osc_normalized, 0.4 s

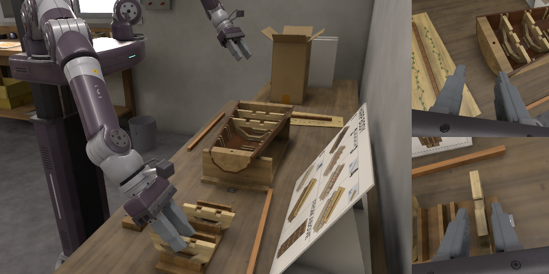R 637 -463 73, 63 5 -78, 8 -100 0, 30. L 461 354 268, 65 -31 -69, -43 -90 0, 40. Base. Camera 920 -926 516, -40 82 -40, 90 43 -2

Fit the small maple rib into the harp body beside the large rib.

[0.000, 0.003, -0.003, 0.000, 0.000, 0.000, 0.99, 0.000, 0.000, 0.000, 0.000, 0.000, 0.000, 0.15, 0.000, 0.000, 0.000]
